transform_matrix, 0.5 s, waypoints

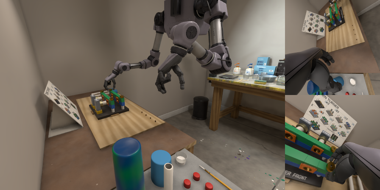R 483 -397 140, 2 0 -100, 98 -19 2, 34, tips 15 22 125, 23 71 126, 5 71 125, -11 41 65, -27 38 59. L 450 343 298, 4 37 -93, -52 80 30, 65, tips 15 -7 125, 24 -86 125, 5 -87 125, -11 -40 66, -27 -37 60. Base. Camera 845 755 466, -49 -81 -32, -85 53 -5
right matrix: 0.186 0.982 0.016 0.483 0.983 -0.186 0.001 -0.397 0.004 0.016 -1.000 0.140; gripper: 0.034; thumb: 0.015 0.022 0.125; index: 0.023 0.071 0.126; middle: 0.005 0.071 0.125; ring: -0.011 0.041 0.065; little: -0.027 0.038 0.059
left matrix: -0.853 -0.520 0.042 0.450 -0.469 0.800 0.375 0.343 -0.228 0.300 -0.926 0.298; gripper: 0.065; thumb: 0.015 -0.007 0.125; index: 0.024 -0.086 0.125; middle: 0.005 -0.087 0.125; ring: -0.011 -0.040 0.066; little: -0.027 -0.037 0.060
base: 0.000 0.000 0.000

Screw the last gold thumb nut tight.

right matrix: 0.013 1.000 0.021 0.484 1.000 -0.013 0.005 -0.397 0.005 0.021 -1.000 0.141; gripper: 0.035; index: 0.023 0.072 0.126; middle: 0.005 0.072 0.126; ring: -0.012 0.040 0.066; little: -0.027 0.037 0.059
left matrix: -0.853 -0.520 0.042 0.450 -0.469 0.800 0.376 0.343 -0.229 0.301 -0.926 0.298; thumb: 0.015 -0.007 0.124; index: 0.024 -0.086 0.126; middle: 0.005 -0.088 0.125; ring: -0.011 -0.040 0.065
